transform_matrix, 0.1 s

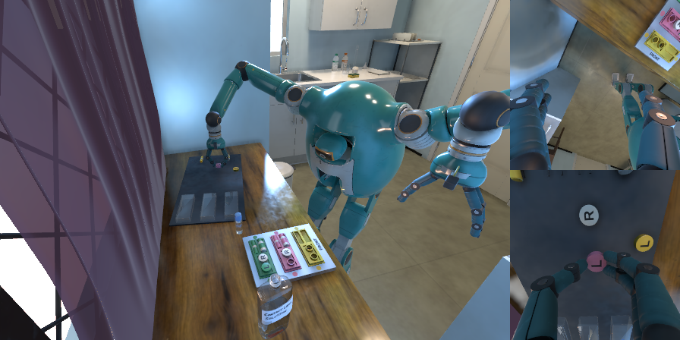R 346 -493 63, 1 0 -100, -79 62 -1, 22, tips 0 -19 145, 12 20 147, -12 19 146. L 340 398 303, 0 0 -100, 0 -100 0, 126, tips 0 75 145, 12 -74 147, -12 -74 147. Base. Camera 935 433 689, -57 -63 -53, -73 68 -2
right matrix: -0.616 -0.788 0.011 0.346 -0.788 0.616 0.005 -0.493 -0.011 -0.006 -1.000 0.063; gripper: 0.022; thumb: 0.000 -0.019 0.145; index: 0.012 0.020 0.147; middle: -0.012 0.019 0.146
left matrix: 1.000 0.000 0.001 0.340 0.000 -1.000 0.000 0.398 0.001 0.000 -1.000 0.303; gripper: 0.126; thumb: 0.000 0.075 0.145; index: 0.012 -0.074 0.147; middle: -0.012 -0.074 0.147
base: 0.000 0.000 0.000

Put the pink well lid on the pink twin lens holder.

right matrix: -0.602 -0.798 0.020 0.359 -0.798 0.602 0.022 -0.444 -0.030 -0.002 -1.000 0.076; gripper: 0.007; thumb: 0.000 -0.010 0.142; index: 0.012 0.011 0.144; middle: -0.012 0.012 0.144
left matrix: 1.000 0.000 0.000 0.341 0.000 -1.000 0.000 0.398 0.000 0.000 -1.000 0.303
